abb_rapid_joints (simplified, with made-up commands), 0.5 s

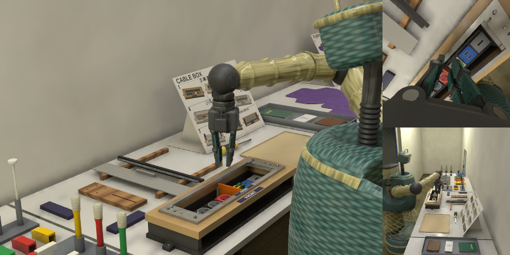R joints 113 34 91 122 115 92 -41, 524 0 131, -1 0 -100, -77 -64 1, 18. Torso joints 366. Base. Camera -621 964 698, 77 -57 -30, -60 -80 -2
MoveAbsJ [113.3,33.6,91.4,122.2,114.6,91.7,-40.7], v10, fine, tool0;
g_MoveTo 18.4;
Set_torso [366.3];
Set_base [0.0,0.0,0.0];

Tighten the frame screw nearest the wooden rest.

MoveAbsJ [106.7,41.3,97.9,123.0,111.2,99.1,-98.2], v200, fine, tool0;
Set_base [0.1,0.1,0.0];
